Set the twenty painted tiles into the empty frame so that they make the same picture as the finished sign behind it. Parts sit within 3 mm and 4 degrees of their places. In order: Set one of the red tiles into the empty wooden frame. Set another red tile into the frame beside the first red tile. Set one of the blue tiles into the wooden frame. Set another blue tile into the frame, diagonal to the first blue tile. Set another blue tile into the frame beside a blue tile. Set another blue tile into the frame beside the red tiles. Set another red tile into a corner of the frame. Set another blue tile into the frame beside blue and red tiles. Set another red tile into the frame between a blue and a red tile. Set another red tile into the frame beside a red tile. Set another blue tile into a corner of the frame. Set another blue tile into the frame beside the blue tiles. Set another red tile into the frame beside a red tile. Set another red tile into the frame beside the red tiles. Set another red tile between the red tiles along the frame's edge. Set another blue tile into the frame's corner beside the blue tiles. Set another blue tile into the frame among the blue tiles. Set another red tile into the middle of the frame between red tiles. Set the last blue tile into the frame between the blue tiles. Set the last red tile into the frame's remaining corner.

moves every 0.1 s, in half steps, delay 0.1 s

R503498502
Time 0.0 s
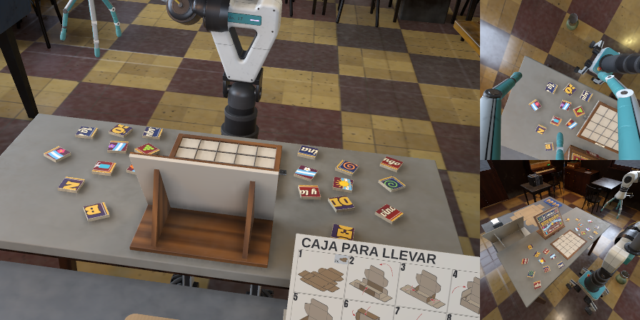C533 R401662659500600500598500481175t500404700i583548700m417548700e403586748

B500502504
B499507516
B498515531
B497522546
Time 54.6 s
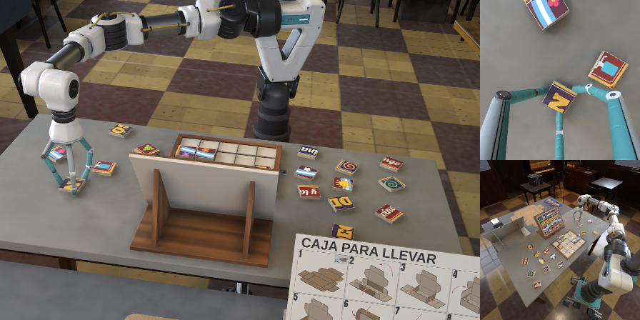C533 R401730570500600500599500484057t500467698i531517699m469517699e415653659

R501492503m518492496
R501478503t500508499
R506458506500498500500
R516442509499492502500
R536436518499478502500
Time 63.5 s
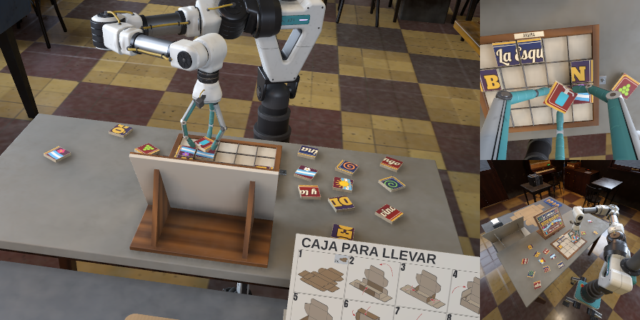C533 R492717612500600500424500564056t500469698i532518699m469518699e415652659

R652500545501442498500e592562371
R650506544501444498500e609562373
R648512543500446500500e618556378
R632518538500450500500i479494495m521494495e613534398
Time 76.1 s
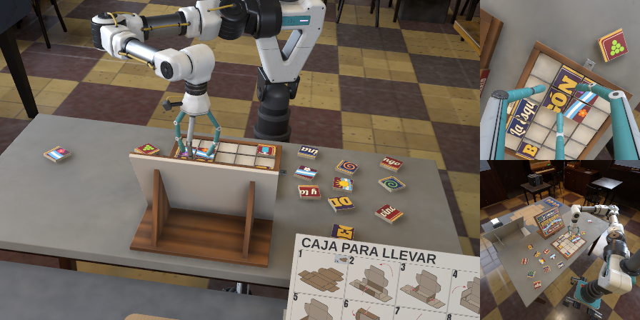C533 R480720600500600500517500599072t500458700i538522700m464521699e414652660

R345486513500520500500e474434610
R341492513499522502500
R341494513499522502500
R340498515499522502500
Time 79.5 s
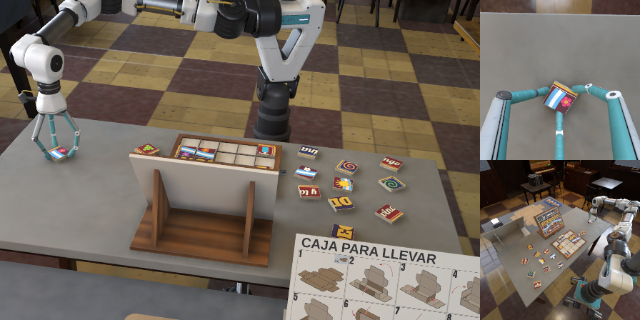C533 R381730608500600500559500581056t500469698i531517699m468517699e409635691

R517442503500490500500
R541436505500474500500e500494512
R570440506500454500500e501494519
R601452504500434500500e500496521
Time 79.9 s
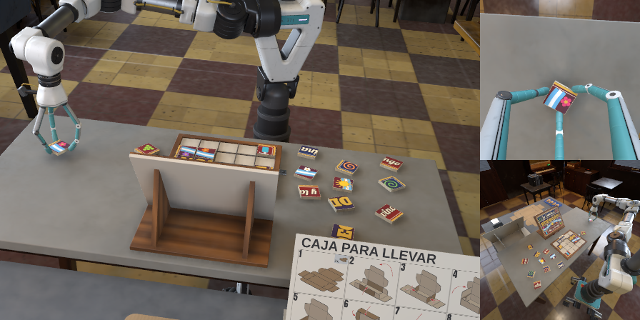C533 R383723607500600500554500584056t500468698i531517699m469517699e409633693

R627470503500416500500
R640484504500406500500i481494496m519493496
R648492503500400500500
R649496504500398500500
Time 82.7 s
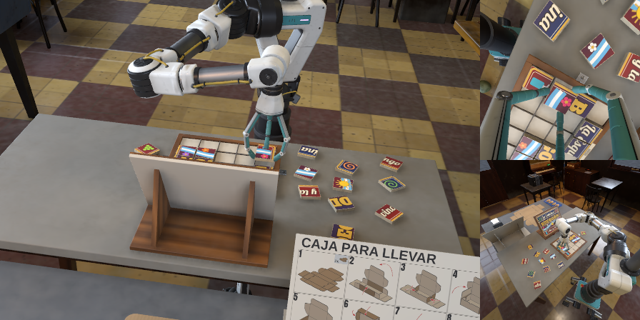C533 R534722609500600500487500401056t500469698i531518699m469518699e449669620

Ri479496495
R501498503
hold
R501500503i480496496m521495496
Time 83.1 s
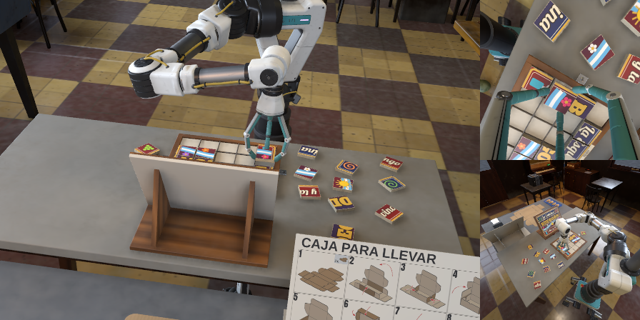C533 R534722609500600500488500401056t500470698i531518699m468518699e449669620

R502508505t500503500
R501516507t500502500i485497497m516496497
R501516507t500501500i495499499m505499499
R502510504t500500499i501500500m499500500
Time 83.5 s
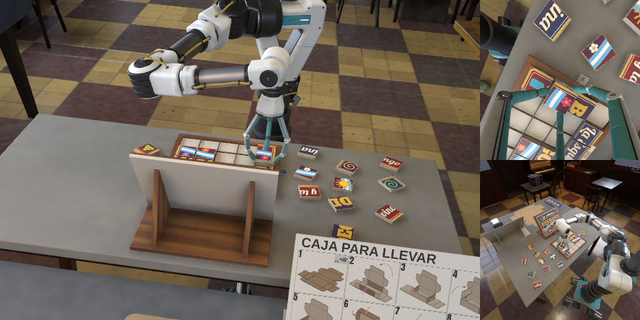C533 R534724609500600500488500401056t500469698i531519699m468518699e448670620

R502504504t500499500i501501500m499501500
Rt500498500i501501500m499501500
Rt500497500i501501500m499501500
Rt500491500i505502500m495503500
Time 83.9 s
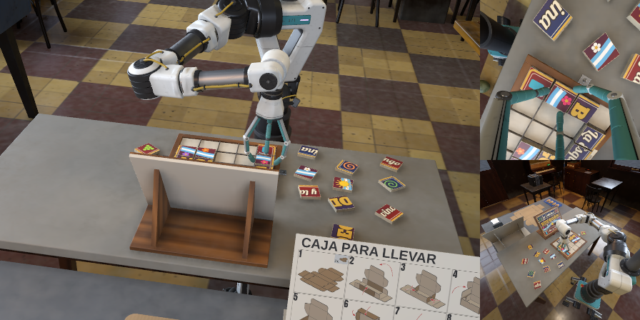C533 R534725610500600500488500401060t500468698i533520699m467519699e448671620

R502498501t500492501i504502500m497502500
Rt500494501m498501500
hold
Rt500498500
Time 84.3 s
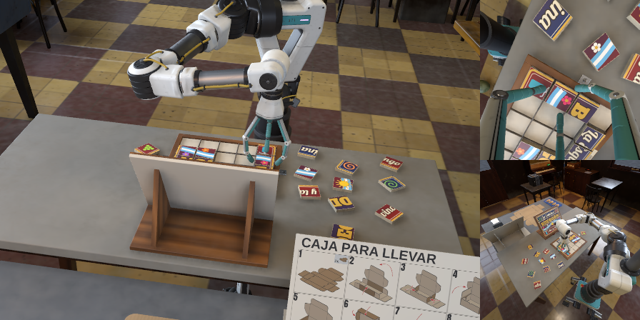C533 R534725610500600500488500401071t500459699i537521699m463521699e448671620

R501492503
R501480503t500498501
R501468503
R502458504e498474495
R502452504t500501500e497462494
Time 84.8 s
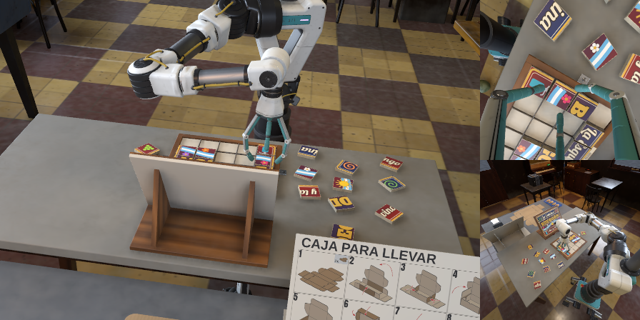C533 R534723610500600500488500401073t500457700i537521699m463521699e448670620

R501452503e498458495
R501456503e497466498
R501468503
R502478501
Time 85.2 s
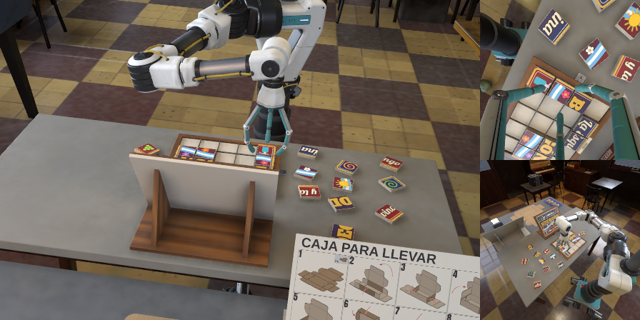C533 R534716610500600500488500401072t500458700i537522699m463521699e449664619

hold
hold
hold
hold
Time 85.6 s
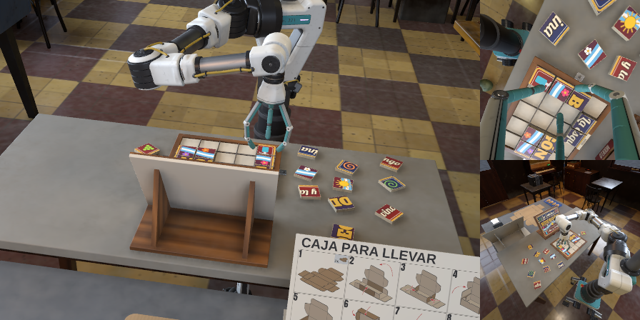C533 R534713610500600500488500401072t500458700i537522699m463521699e449662618

hold
B501505501
B504514503
B507525506
B509534508
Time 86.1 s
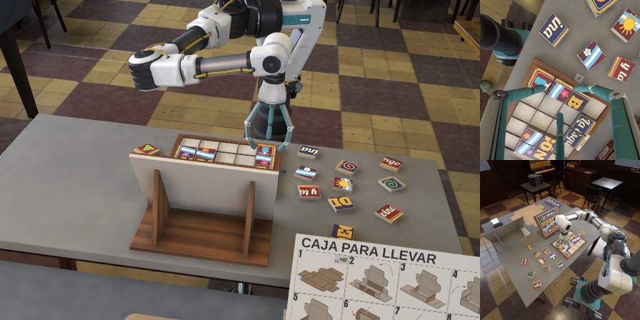C533 R536713609501600500488500401072t500458700i537522699m463521699e452662618

B511543510
B514550511
B516555513
B516559514
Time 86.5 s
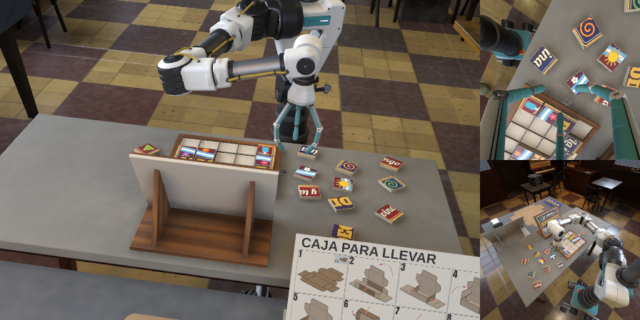C533 R559713610500600500491500400072t500458700i537522699m463521699e475662614

B517562515
B517564515
B517565515
B517563515
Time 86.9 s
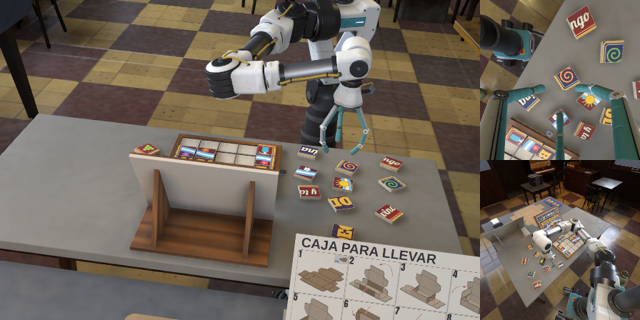C533 R592713610500600500495500400072t500458700i537522699m463521699e507662612

B517560514
B515556513
B513550512
B511543511
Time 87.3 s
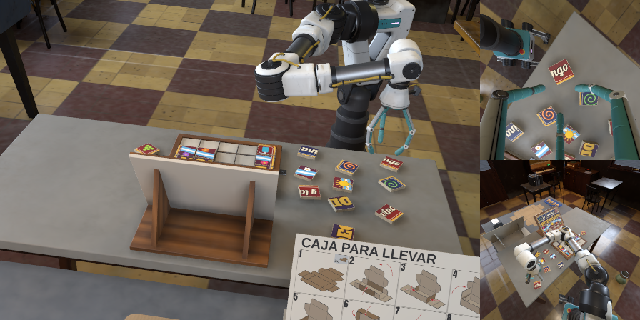C533 R625713613500600500500500400072t500458700i537522699m463521699e539662611

B510535508
B507525506
B505515504
B502506502
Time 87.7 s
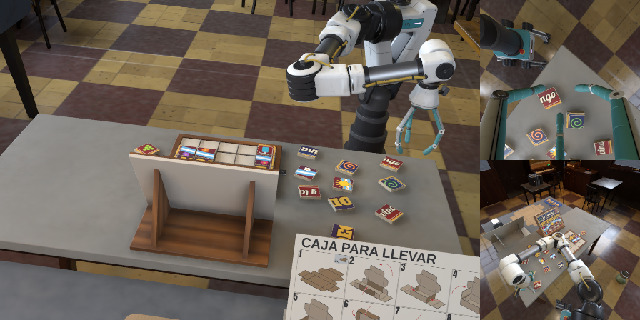C533 R644713615500600500502500400072t500458700i537522699m463521699e557662612

hold
hold
hold
hold
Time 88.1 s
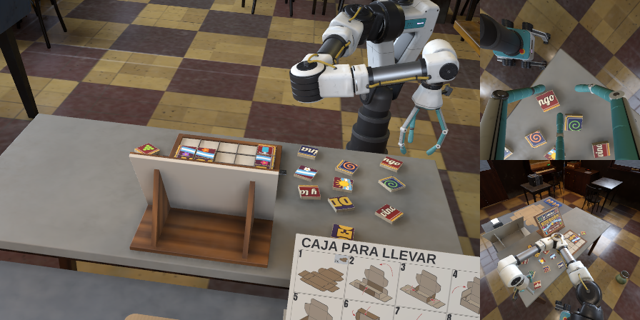C533 R645713615500600500503500400072t500458700i537522699m463521699e559662611

hold
R502498505500504500500 B500500500
R495504504500510500500
R483512506500526500500
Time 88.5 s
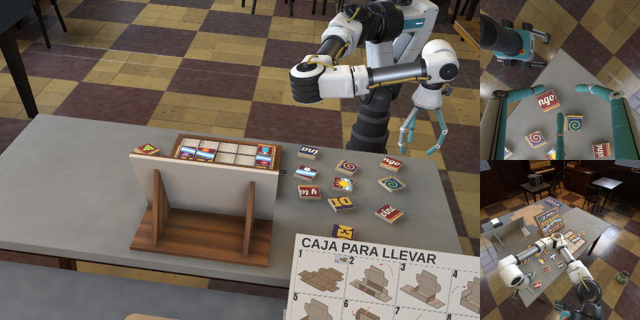C533 R645713615500600500502500400072t500458700i537522699m463521699e560662611

R469524510500544500500
R458534513499560502500
R450542515499570502500
R454540513500568500500
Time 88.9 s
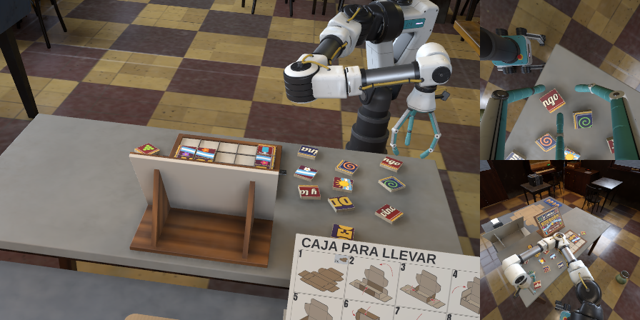C533 R641717616500600500481500402072t500458700i537522699m463521699e554663614

R461536512500556500500
R474524509500538500500
R487516506
hold
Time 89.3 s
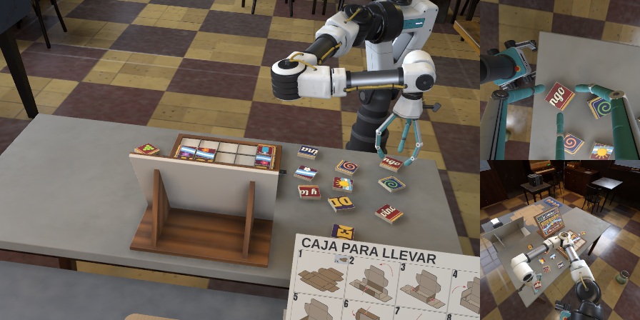C533 R634723618500600500450500414072t500458700i537522699m463521699e546665619

hold
hold
hold
R496500500500502500500
R492504498500504500500
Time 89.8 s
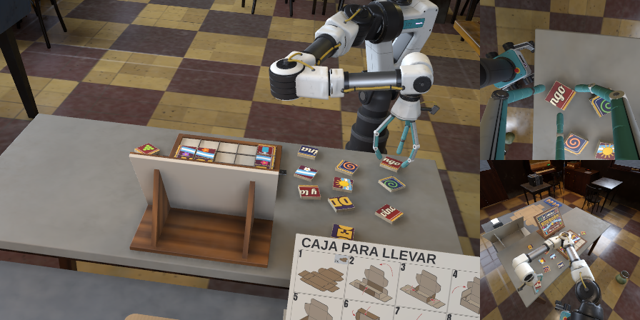C533 R633725618500600500447500415072t500458700i537522699m463521699e546665620

R492516498
R496528500t500503500i498499501m502499501
R499530502t500509500i493496501m507496501
R501522503t500511500i490494500m510494500
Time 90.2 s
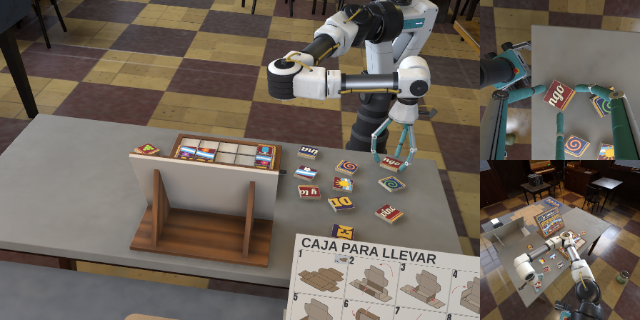C533 R632728617500600501445500416070t500460700i536521700m464521700e544665621

R501512503t500505499i495497499m506497499
Rt500507498i489494497m511494497
Rt500512497i483490496m518490496
Rt500512497i482490496m518490496
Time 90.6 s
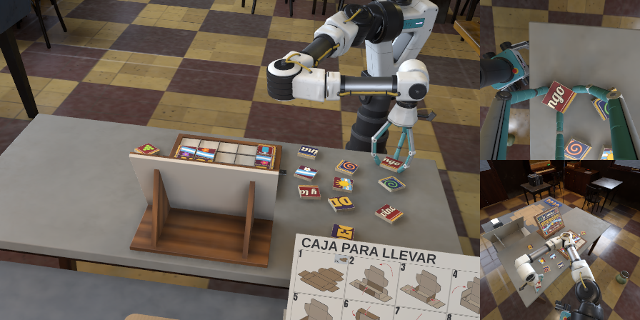C533 R632730617500600500445500416059t500466699i532518699m468518699e544666621

Ri482491496m518491496
R502502504500500500500t500508498i482492496m518492496
Ri482493496
Rt500507499i482494497
R502494504m518493497
R502480504
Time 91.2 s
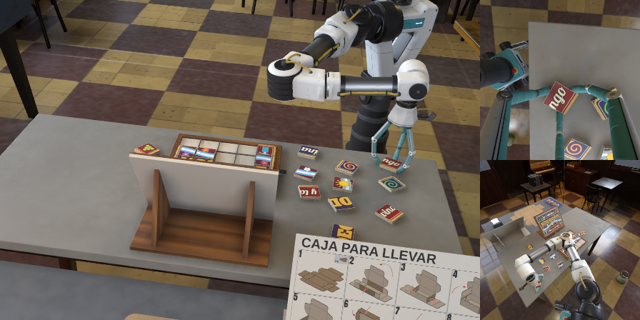C533 R632730617500600500445500416055t500470698i531517699m469517699e544666621

R495462504500504500500i481494496m519493496
R486444504500508500500
R459440507500522500500
R428442510500540500500i480494495m520494495
